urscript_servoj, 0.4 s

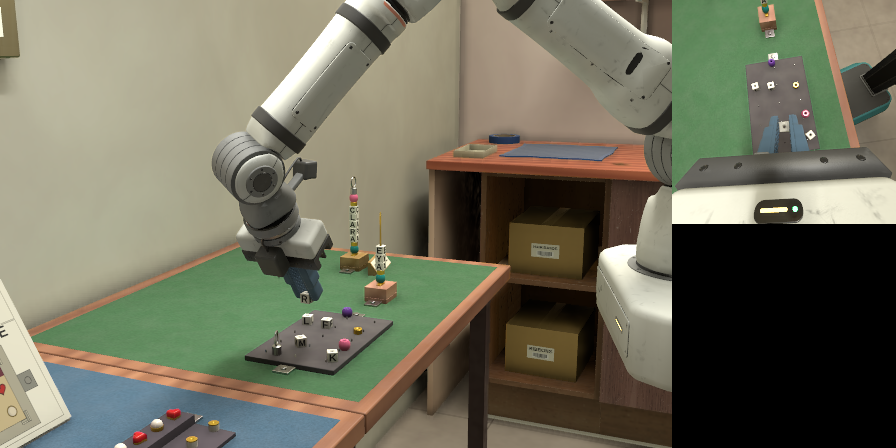R joints -19 46 93 -28 68 -34, 573 72 98, -19 -53 -82, -94 35 0, 14. Torso joints 572. Base. Camera 358 1130 430, 16 -96 -22, -99 -16 -2
servoj([-0.3298, 0.8008, 1.6150, -0.4965, 1.1796, -0.5869])
rq_move(223)
set_torso([0.572])
set_base([0.000, 0.000, 0.0000])

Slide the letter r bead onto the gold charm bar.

servoj([-0.1928, 0.6522, 1.7957, -0.5894, 1.1019, -0.6622])
rq_move(228)
set_base([0.000, 0.000, -0.0002])
